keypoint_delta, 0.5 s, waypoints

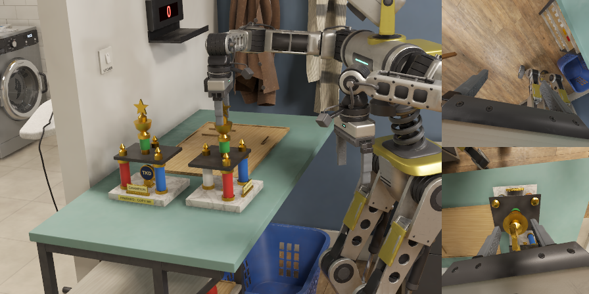R -22 545 1773, 0 100 0, -23 0 -97, 62. L 274 564 1386, 0 100 0, -26 0 96, 110. Base. Camera 793, -2 34 94, 100 5 0

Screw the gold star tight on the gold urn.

R501500500484500440513500561 L500500500 B500500500
